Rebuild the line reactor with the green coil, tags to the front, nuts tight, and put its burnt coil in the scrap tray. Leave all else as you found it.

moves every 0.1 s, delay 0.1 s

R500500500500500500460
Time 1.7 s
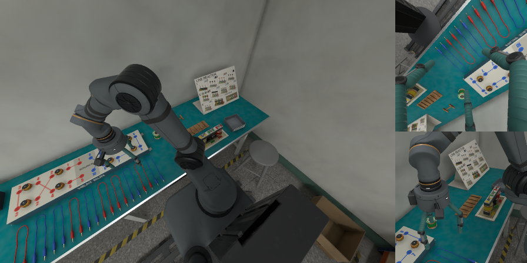C552 R413650320501600500418501442128e463545314

R503500502500503500460
R509500506500507501460
R519500513500514501460
R531500519500522501460
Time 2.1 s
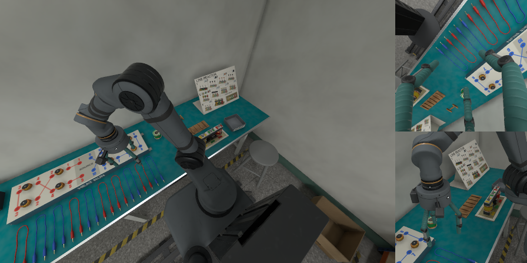C552 R416650322500600500414500449108e465545314

R539500525500528500460
R543500528500532500460
R544500528500533500460
R545500528500533500461
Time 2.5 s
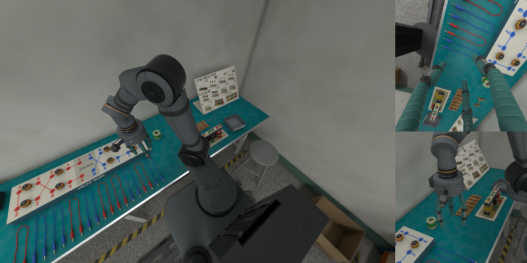C552 R433650333499600500400499490072e478542317

R545500528500533499500
R545500529499533499500
R545500529500533499500
R545501529500534499500
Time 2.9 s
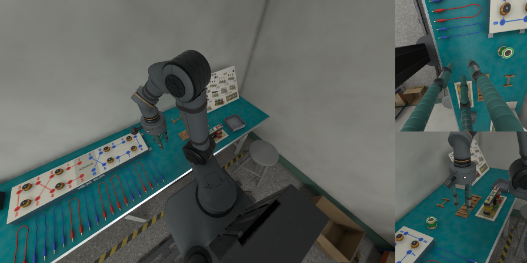C552 R452649345499600500408499540038e492540319

R545501528500533499500
R545500529500533499500
R544501529500533499500
R544502529501533499500
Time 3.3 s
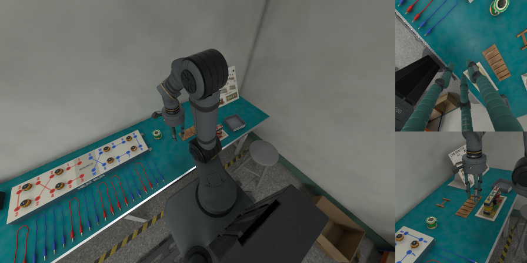C552 R472650358499600499440500580038e501540321

R544504529501533499500
R545506529500533499500
R544510528500533499500e513503522
R543515528501533499500
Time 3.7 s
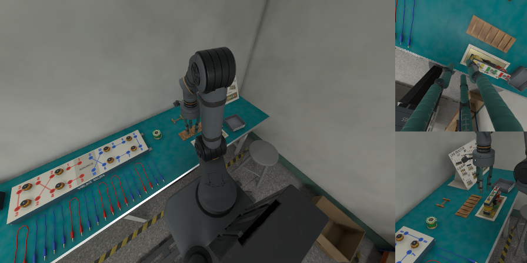C552 R491652370499600499486501599038e507540326

R537521525501532499500
R529528520501530499500
R518527513501523499500
R508521506501515500500
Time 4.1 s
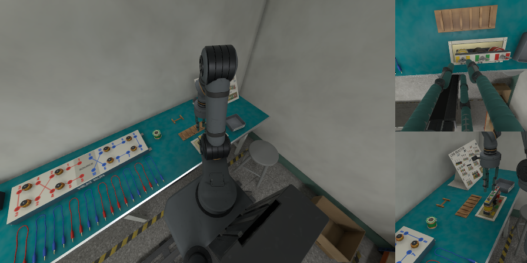C552 R506662379499600499532501595038e512543339

R502512502501508500500
R500505500
hold
hold
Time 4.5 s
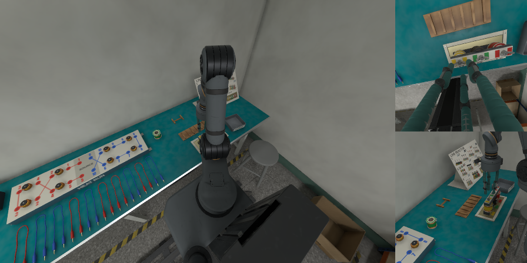C552 R507667380499600500542500591038e512545345

hold
R498503500500500499500
R496507499
R496514499
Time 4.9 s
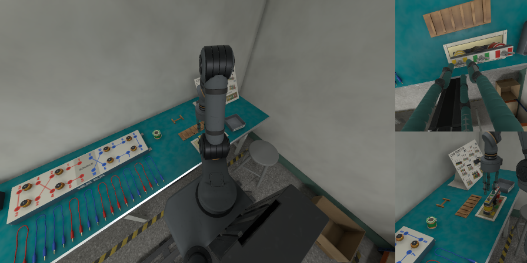C552 R507668380500600500542500591038e511545345

R497519500
R499522500
R500522500
R500514500
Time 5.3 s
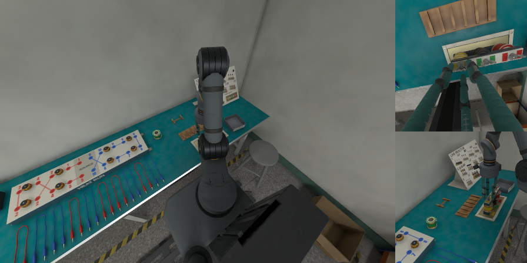C552 R506676380500600500542500591038e509549352

hold
hold
hold
R500500500500500500462
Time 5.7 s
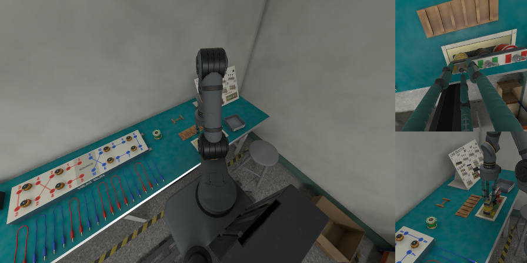C552 R506678380500600500542500591038e509551355

hold
hold
hold
hold
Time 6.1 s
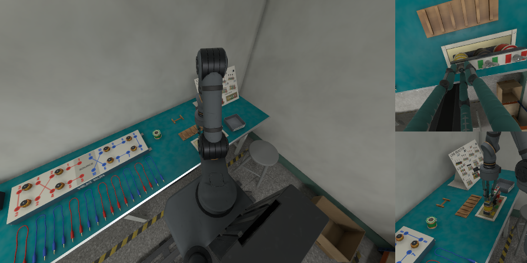C552 R506678380500600500542500591020e509550355

hold
hold
hold
R500500501501498500500
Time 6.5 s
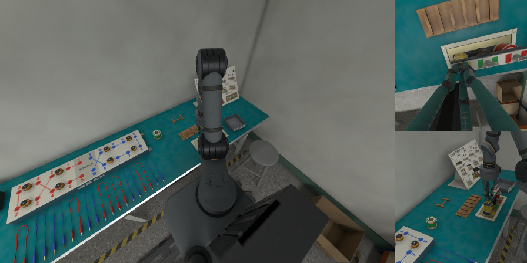C552 R506678380501600499542500591017e509551355

R499499501501486500500
R499499501501471500500
R499499501500460500500
R499499500500456500500
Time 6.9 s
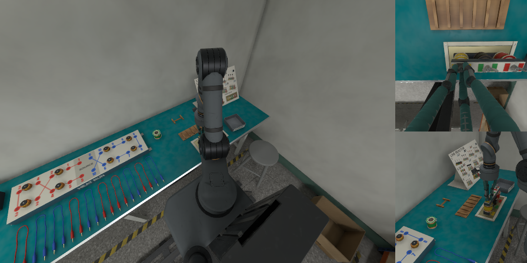C552 R506678380501600500515500599016e509551355

R499499501501458501500
R499499501501465501500
R499499501500480501500
R499499501500493500500
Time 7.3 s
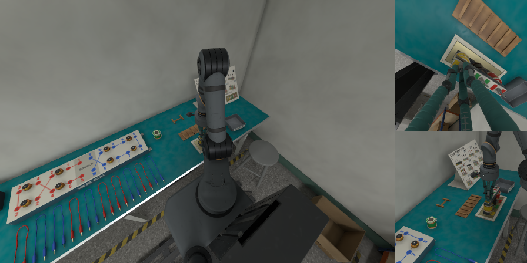C552 R506678380501600500460501591016e510551355

hold
hold
R499499501500500501510
hold
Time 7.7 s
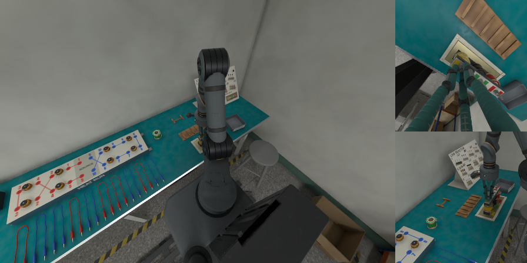C552 R506678379501600500457501590016e510551355

hold
hold
R500500500500501500500
R501495499
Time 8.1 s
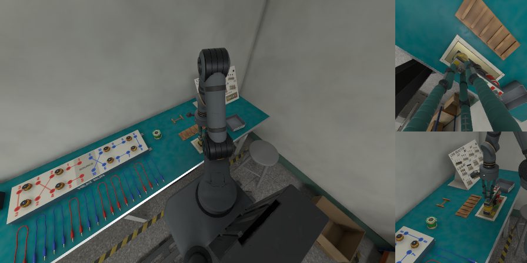C552 R506678380500600500457500590027e511551355

R501489499
R501486499
R501487500
R500493500
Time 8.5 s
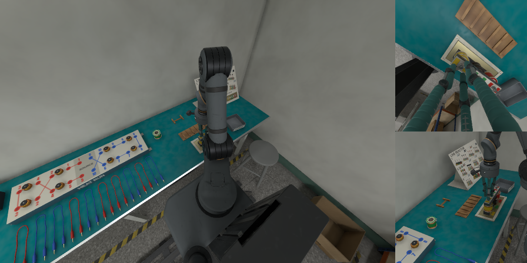C552 R506673380500600500457500590027e511548351

R500498500
hold
hold
R506500499500500500473
R512500499
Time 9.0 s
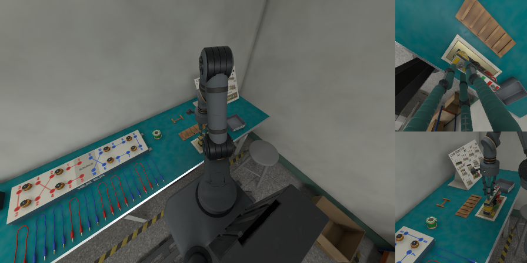C552 R506672380500600500457500590026e512547350

R514501499
R513503500
R508506501
R502509504
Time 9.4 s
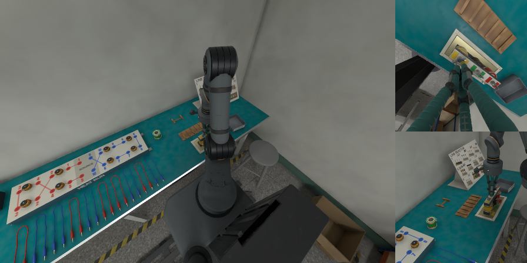C552 R511673379500600500457500590002e515548350

R497509513
R492506519
R484502514500501500500
R478500506
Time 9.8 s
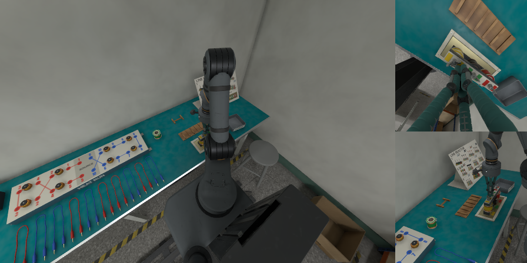C552 R511676384500600499457501590002e514551355

R475499497501501500500
R477500488
R485500481
R495500477500501501500
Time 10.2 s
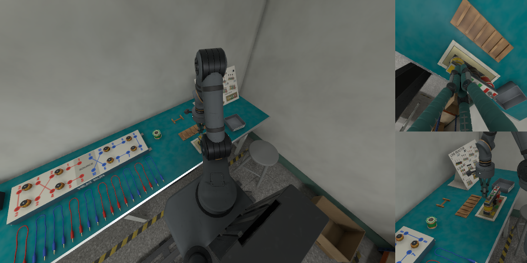C552 R502676383501600500459500591002e508551355

R506500477
R515500481
R522500488499501500500
R525500495499502500500
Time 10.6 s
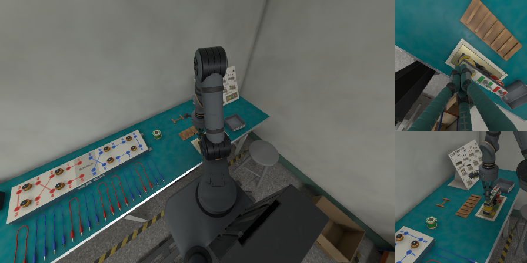C552 R503676375500600501459499591002e509548351

R521499507
R516499517500501499500
R508500524
R501500526501501499500
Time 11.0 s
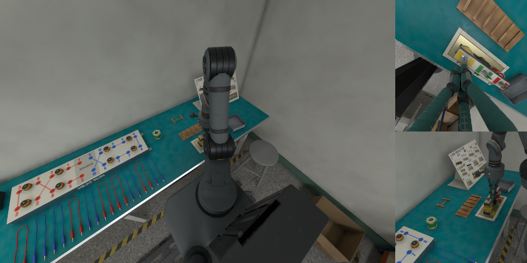C552 R511676377500600499461501592002e515549352

R491500522
R482500515501501500500
R477499506
R475499497
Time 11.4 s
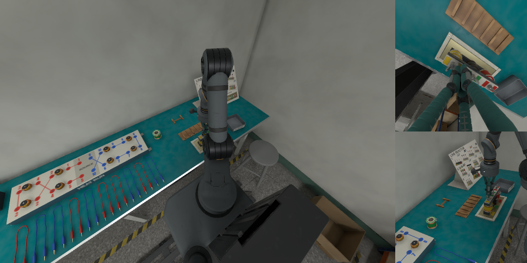C552 R508676385501600500462501593002e512551356

R478500487500501501500
R484500480e494496491
R497500478
R509500478499501501500
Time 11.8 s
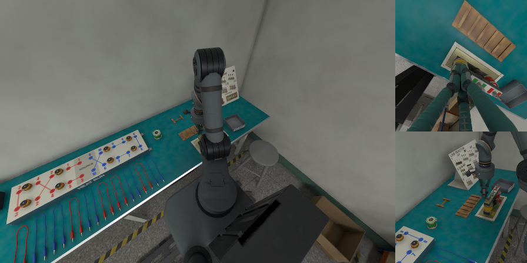C552 R500676381501600501463500593002e507550353

R517500481
R521500487499501500500
R523500499500501499500
R521500510
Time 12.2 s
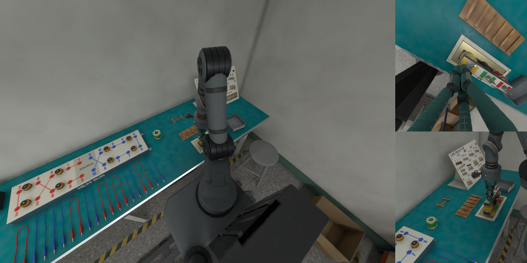C552 R506676374500600500464500593002e511548350

R516500519500501499500
R508499524500501500500
R498499526501501500500
R490500522501501500500
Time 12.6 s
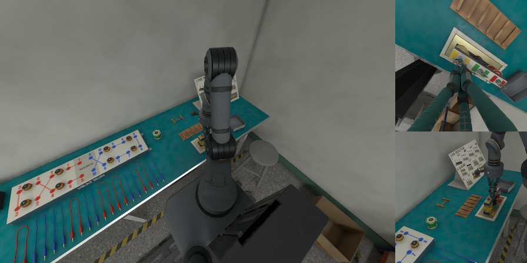C552 R512676380500600499466501594002e516549353

R482500512
R476500504501501500500
R474500495
R477500487500501500500
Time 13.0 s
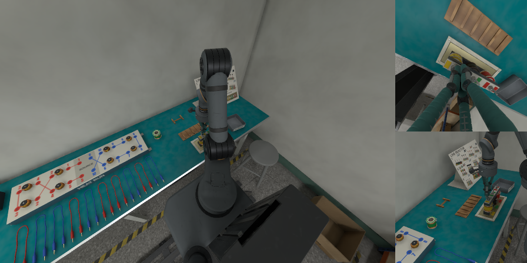C552 R506676385500600500467500594002e511551355

R488499480
R500499478
R510500478499501501500
R517500481
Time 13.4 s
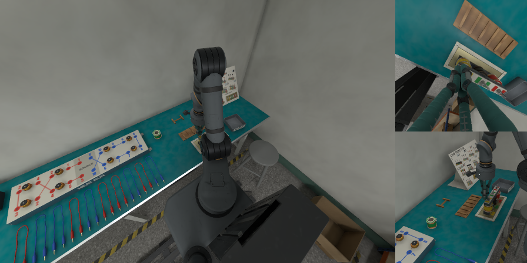C552 R500675378501600501468499595002e507549351

R522500489499501500500
R524500499499501499500
R520500511
R514500520500501500500
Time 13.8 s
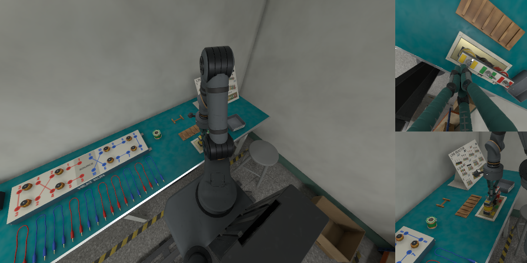C552 R508675374500600500469500595002e513547350

R506500526
R499500526501501500500
R488500519
R479500510500501499500
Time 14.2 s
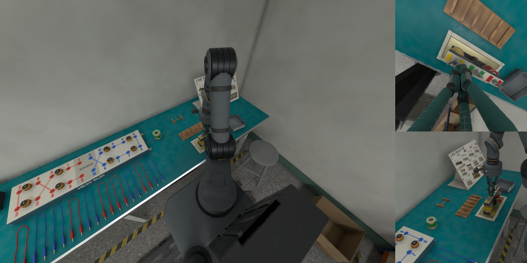C552 R511675383500600500471500596002e515550354

R475499502
R475499494501501500500
R481500485
R490500479500501501500
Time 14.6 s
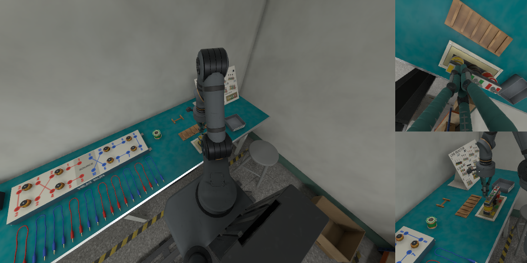C552 R503675384501600500472500596002e509550354

R501500477
R511500478499501500500
R519500483
R522499489499501500500
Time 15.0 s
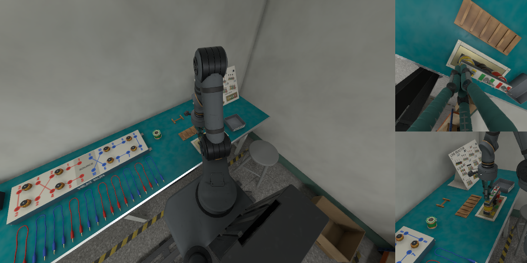C552 R502675376500600501473499596002e508548350

R515494493
R506490496
R505489500
R507491503
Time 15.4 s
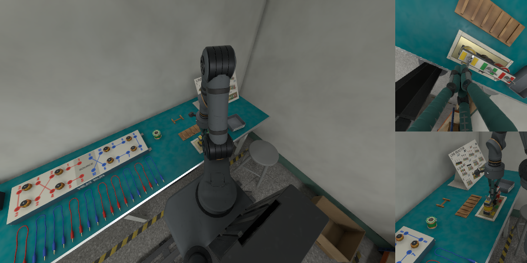C552 R508673372500600500474500596002e512546346

R507495503
R504498501
hold
hold
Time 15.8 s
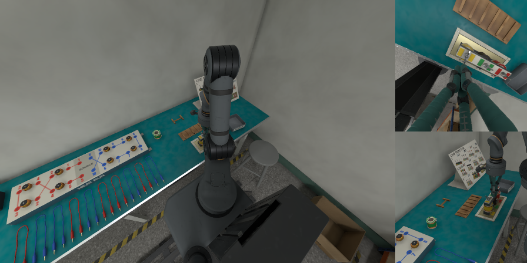C552 R510670373500600500474500596002e515545344

hold
hold
R497499506500502500536
R493499511500505500500
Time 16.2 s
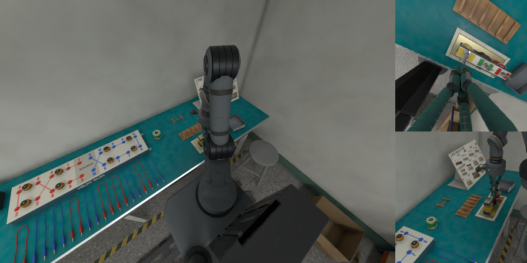C552 R510670373500600500474500596002e515545344

R490503515500506500500
R490508517500507500500
R494515511
R498519504
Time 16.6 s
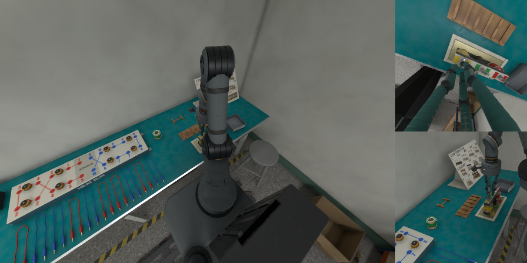C552 R507671379500600499482501598024e512547349

R501513500501500500500
R501505499
R500500499
hold
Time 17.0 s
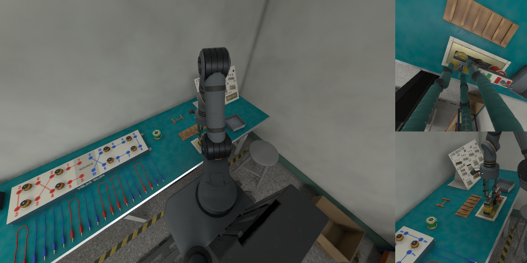C552 R506677380500600500483500599038e511550354

R500500500500500500462
hold
hold
hold
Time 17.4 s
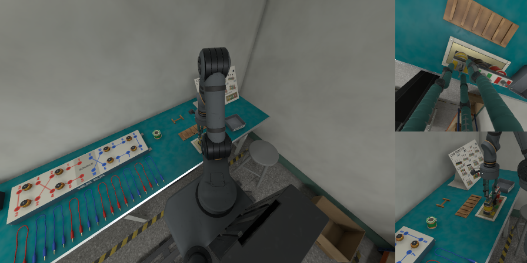C552 R506677380500600500483500599035e511550354

hold
hold
hold
hold
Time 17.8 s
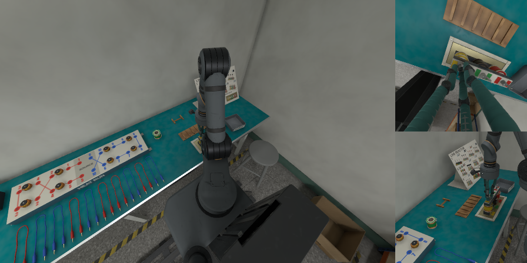C552 R506677380500600500483500599017e511550354

R500500500500497500500
R500499500500483499500
R499498501501467499500
R499498501501454499500
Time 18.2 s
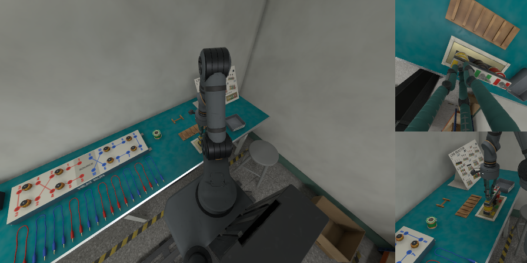C552 R506677380500600500473500596017e511550354

R499497501501448499500
R499496501501446499500
R499495501501445499500
R499495501501445499500
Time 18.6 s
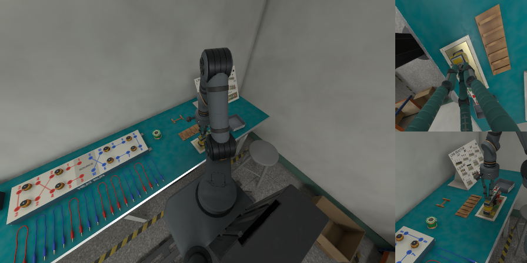C552 R506677380500600499415500553017e512550353

R499495500501445499500
R499495500501445499500e507500493
R499495500501446500500e507500494
R499496500501450500500e505499495
